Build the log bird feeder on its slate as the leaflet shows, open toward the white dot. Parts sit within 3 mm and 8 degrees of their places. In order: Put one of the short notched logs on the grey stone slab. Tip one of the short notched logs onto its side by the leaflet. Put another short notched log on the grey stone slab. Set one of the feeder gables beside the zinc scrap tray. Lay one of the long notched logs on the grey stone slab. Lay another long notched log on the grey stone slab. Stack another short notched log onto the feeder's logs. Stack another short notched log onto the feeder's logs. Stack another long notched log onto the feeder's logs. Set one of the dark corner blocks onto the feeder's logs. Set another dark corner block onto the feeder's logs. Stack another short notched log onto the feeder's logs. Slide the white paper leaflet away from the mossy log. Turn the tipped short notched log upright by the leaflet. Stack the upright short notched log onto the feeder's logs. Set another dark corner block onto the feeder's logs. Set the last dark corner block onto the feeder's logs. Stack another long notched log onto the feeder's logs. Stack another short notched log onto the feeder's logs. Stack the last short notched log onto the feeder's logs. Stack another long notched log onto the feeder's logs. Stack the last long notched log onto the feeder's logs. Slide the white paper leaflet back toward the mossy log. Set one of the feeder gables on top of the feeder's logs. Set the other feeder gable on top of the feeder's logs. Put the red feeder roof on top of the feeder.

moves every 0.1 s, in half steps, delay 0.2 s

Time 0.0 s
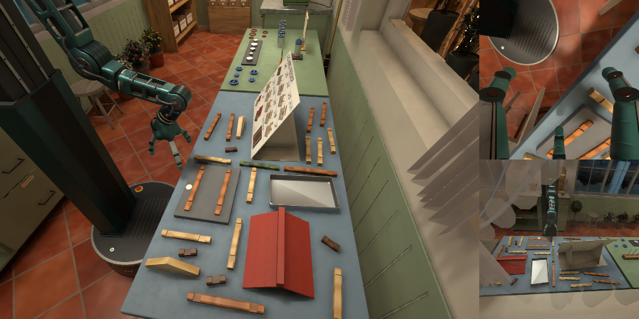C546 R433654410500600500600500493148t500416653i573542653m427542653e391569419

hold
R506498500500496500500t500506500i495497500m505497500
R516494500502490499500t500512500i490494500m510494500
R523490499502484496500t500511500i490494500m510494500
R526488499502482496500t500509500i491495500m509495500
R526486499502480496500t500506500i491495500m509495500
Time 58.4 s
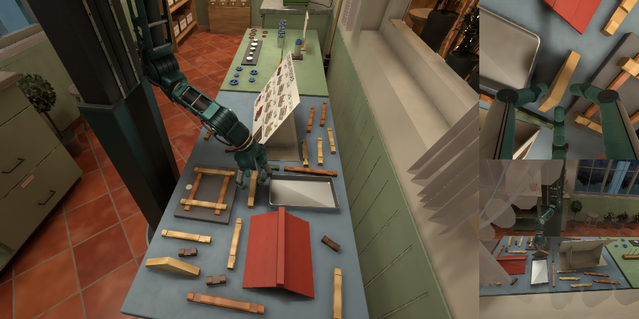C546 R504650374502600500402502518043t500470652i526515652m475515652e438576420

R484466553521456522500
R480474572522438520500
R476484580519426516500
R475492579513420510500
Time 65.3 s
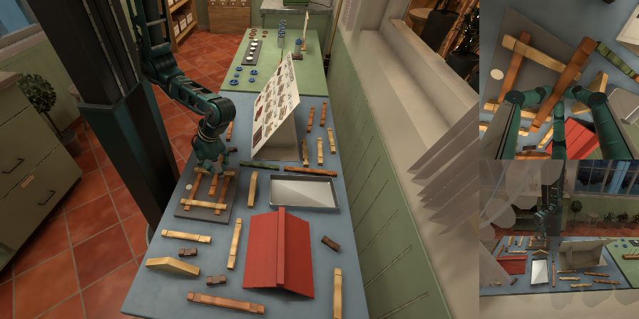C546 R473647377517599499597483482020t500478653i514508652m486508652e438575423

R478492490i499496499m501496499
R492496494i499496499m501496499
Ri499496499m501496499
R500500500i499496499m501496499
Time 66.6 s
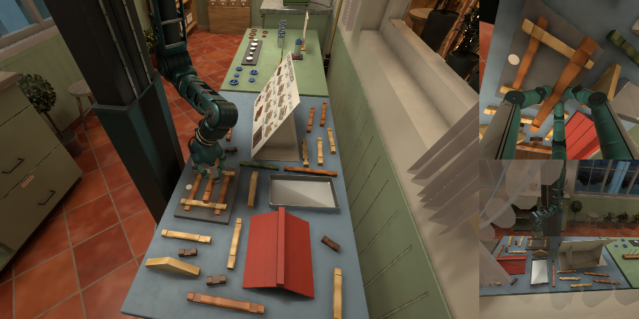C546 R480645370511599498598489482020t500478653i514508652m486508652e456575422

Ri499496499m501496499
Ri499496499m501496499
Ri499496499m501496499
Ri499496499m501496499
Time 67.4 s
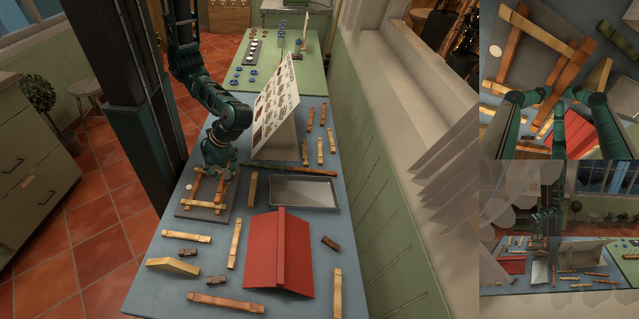C546 R484645370511599498598489482020t500478653i514508652m486508652e457575422

Ri499496499m501496499
R503504500i499496499m501496499
R502518499i499496499m501496499
R499532498i499496499m501496499
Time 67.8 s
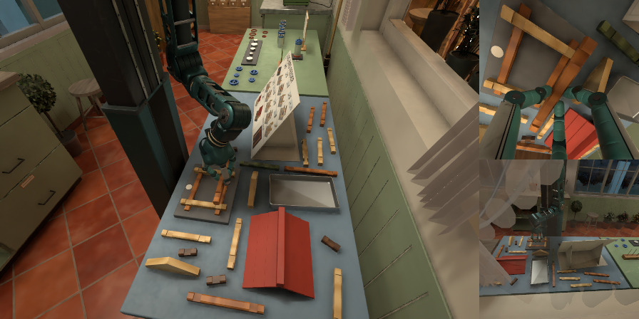C546 R483645370511599498598488482020t500478653i514508652m486508652e457575422

R494536500i499496499m501496499
R494530500i499496499m501496499
R499518498501500502500i499496499m501496499
R502506499i499496499m501496499
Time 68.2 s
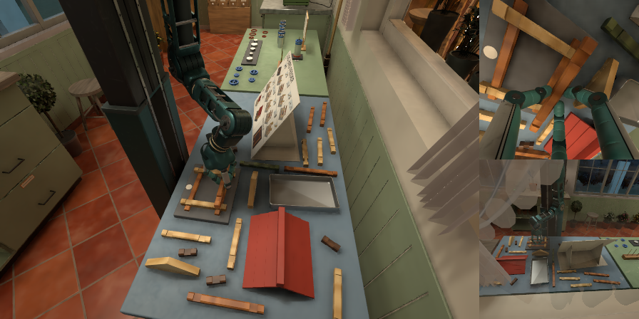C546 R483651370511599498598489482020t500478653i514508652m486508652e458575421

Ri499496499m501496499
Ri499496499m501496499
Ri499496499m501496499
Ri499496499m501496499
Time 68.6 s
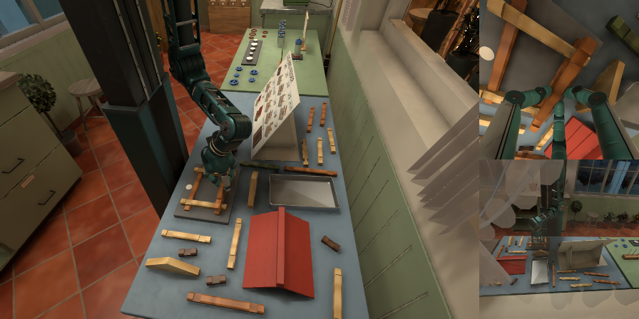C546 R483652370511599499598489482020t500478653i514508652m486508652e459575420

Ri499496499m501496499
Ri499496499m501496499
Ri499496499m501496499
Ri499496499m501496499
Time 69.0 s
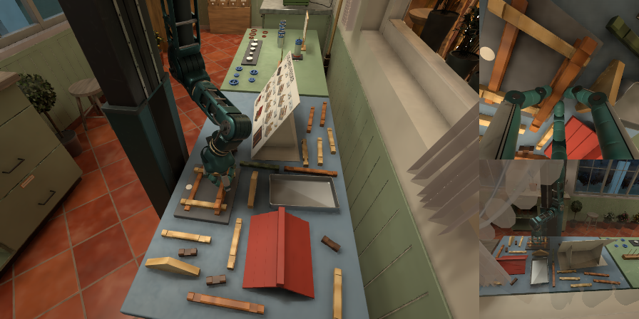C546 R483652370511599499598489482020t500478653i514508652m486508652e459575420

Ri499496499m501496499
R500506500497502500500i499496499m501496499
R500512500496502501500i499496499m501496499
R500512500i499496499m501496499
R500508500i499496499m501496499
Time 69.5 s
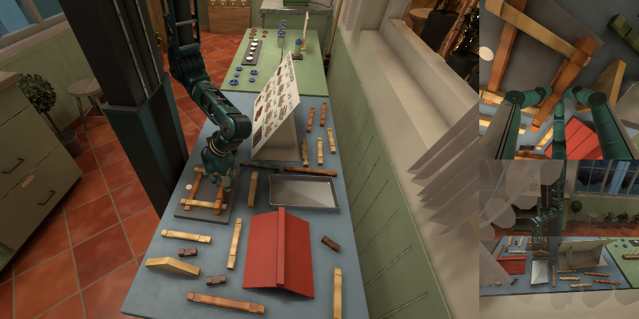C546 R483654370510599497598489481020t500478653i514508652m486508652e458575420

R502506499i499496499m501496499
R500504500i499496499m501496499
R500502503i499496499m501496499
Ri498496499m501496499
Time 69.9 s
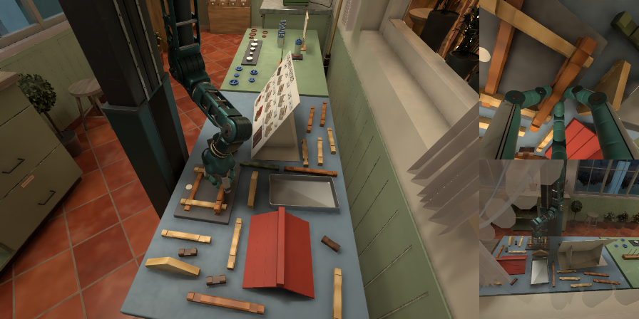C546 R483655369510599497598489481020t500478653i514508652m486508652e459576420

R497502500i498496499m501496499
R496502495500498500500i499496499m501496499
R496500498500502500500i499496499m501496499
R498500501500506500500i499496499m501496499
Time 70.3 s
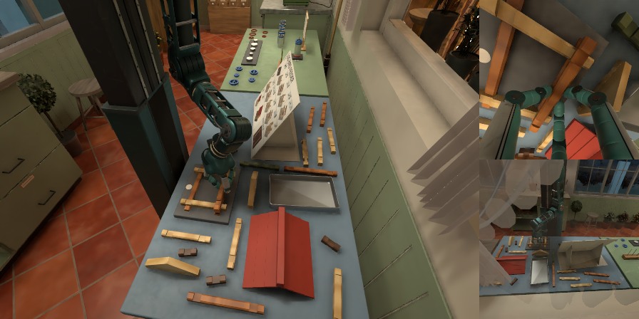C546 R482655369510599497598490482020t500478653i514508652m486508652e459575420

R500502503500502500500i499496499m501496499
R500504500500496500500i499496499m501496499
R502504499i499496499m501496499
R504504499500500500500i498496498m501496498
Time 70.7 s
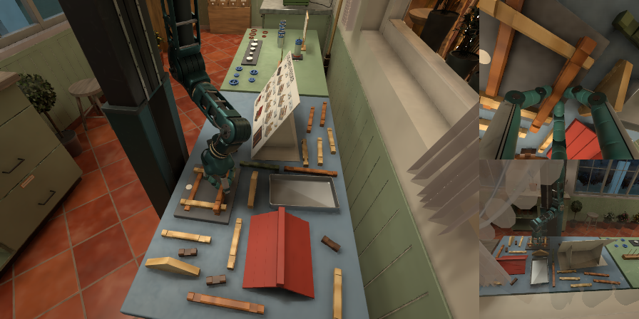C546 R482656370510599497598489481020t500478653i514508653m486508652e459575420

Ri498496498m501496498
R502502499i499496499m501496499
Ri499496499m501496499
Ri499496499m501496499
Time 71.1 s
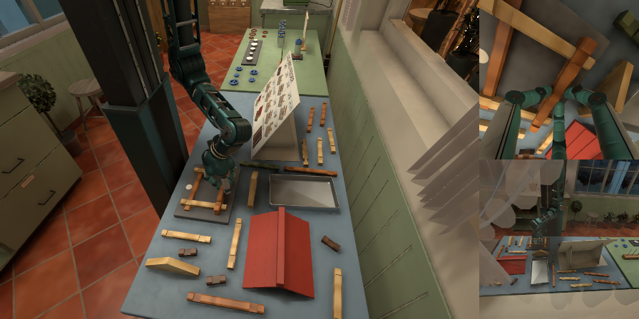C546 R483656369510599497598490481020t500478653i514508652m486508652e459576419

Ri499496499m501496499
Rt500505498i499498499m501497499
Rt500501500i500499500m500499500
Rt500499500i501500500m499500500
Rt500499500i502501500m498501500
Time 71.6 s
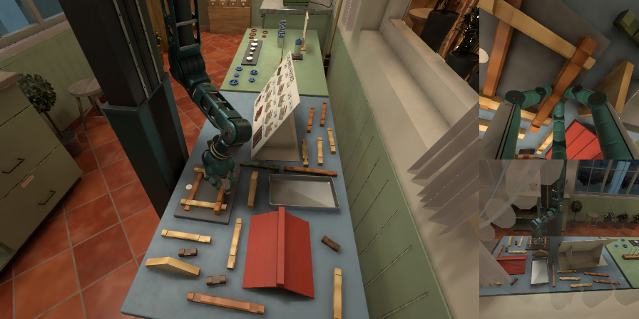C546 R483656369510599497598490481021t500477653i514508652m486508652e459576419

Rt500498500i502501500m497501500
Rt500498499i503502500m497502500
Rt500497499i503502500m497502500
Rt500499500i503502500m497502500
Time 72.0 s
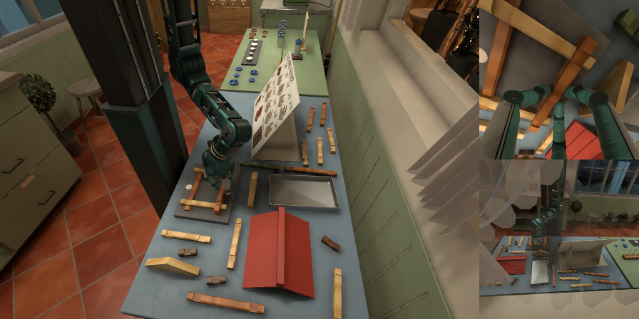C546 R483656369510599497598489481026t500475653i516509652m483510652e459576419

R500494500t500498500i506503500m495503500
R500478500t500496499i508505500m493504500
R499462493500496500500t500497499
R499456472499488498500
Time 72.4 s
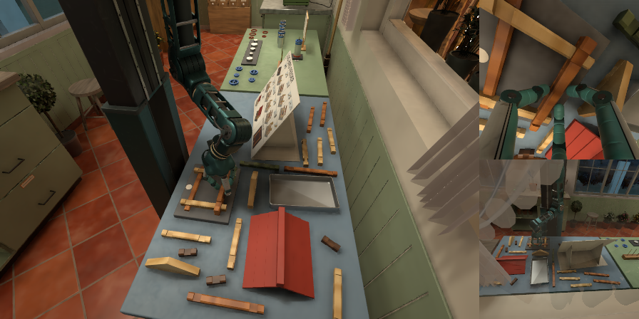C546 R483655369510599497598489481036t500472653i522513652m478513652e459576420

R500458445500474497500
R503464414500456494500
R503470392500440494500
R502476385499428498500
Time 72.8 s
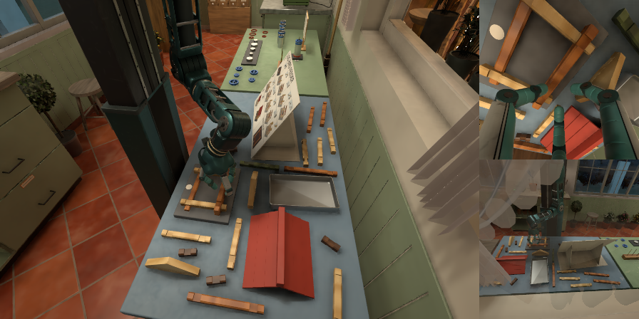C546 R483646359513599499599487500043t500470652i526515652m475515652e462576417

R502480385496422501500
R505484391495420504500
R506484395497420505500
R507484394495418507500
